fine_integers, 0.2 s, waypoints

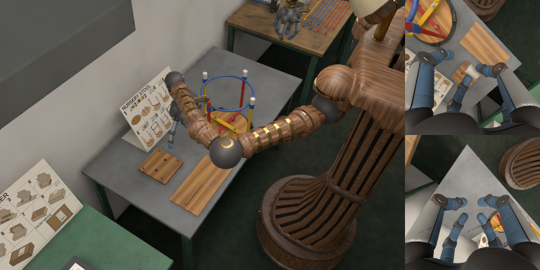R 539 -473 389, 0 0 -100, 4 100 0, 40, tips 0 -30 179, 30 0 179, 0 30 179, -30 0 179. L 613 390 352, -15 -14 -98, -99 7 14, 19, tips 0 24 182, 70 0 182, 0 -14 180, -139 0 161. Base. Camera -38 1306 1579, 35 -55 -75, -84 -54 1
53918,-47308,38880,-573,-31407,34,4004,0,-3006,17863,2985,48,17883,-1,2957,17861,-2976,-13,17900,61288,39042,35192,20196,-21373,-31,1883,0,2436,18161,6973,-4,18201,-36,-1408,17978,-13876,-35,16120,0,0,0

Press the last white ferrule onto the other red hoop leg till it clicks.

53919,-47324,38871,-572,-31409,21,4025,0,-3020,17867,3020,47,17898,-1,2972,17898,-3011,-13,17915,61282,39032,35203,20197,-21375,-36,406,0,1942,17955,7459,-4,18208,-41,-622,17547,-14008,-36,16005,-7,4,0
